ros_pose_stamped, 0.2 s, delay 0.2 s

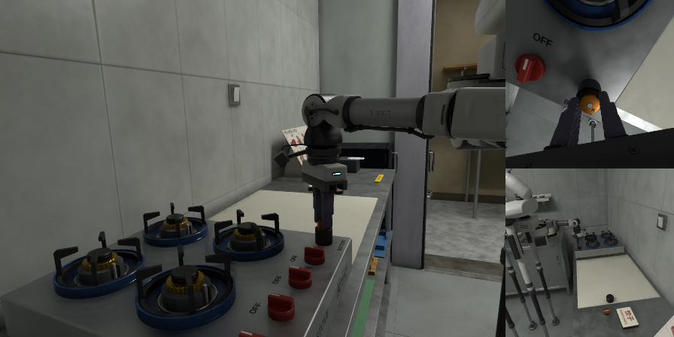R 535 229 142, 1 1 -100, 65 -76 0, 24. Base. Camera 372 864 372, 44 -88 -18, -90 -44 -5
pose: {position: {x: 0.5349, y: 0.2286, z: 0.1425}, orientation: {x: -0.938, y: -0.346, z: -0.006, w: 0.003}}
gripper: {position: 0.0243}
base: {forward: 0.0000, left: 0.0000, turn_left: 0.000}

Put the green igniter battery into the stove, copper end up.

pose: {position: {x: 0.5350, y: 0.2286, z: 0.1415}, orientation: {x: -0.938, y: -0.346, z: -0.004, w: 0.004}}
gripper: {position: 0.0423}
base: {forward: 0.0002, left: -0.0001, turn_left: 0.000}
